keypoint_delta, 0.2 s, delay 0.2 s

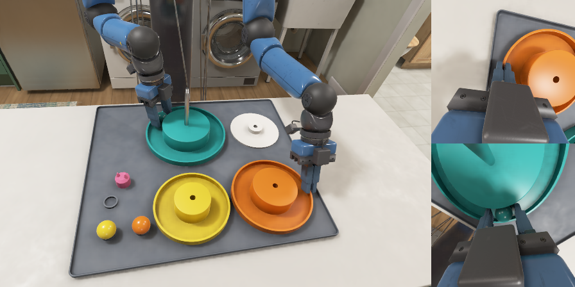R -109 535 584, 15 98 -8, -50 0 -87, 48. L 293 541 369, 9 87 -49, -98 0 -18, 6. Base. Camera 567, 7 73 67, 100 -10 0

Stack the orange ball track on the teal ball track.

R500486499 L493488506504500501493500498 B500500500
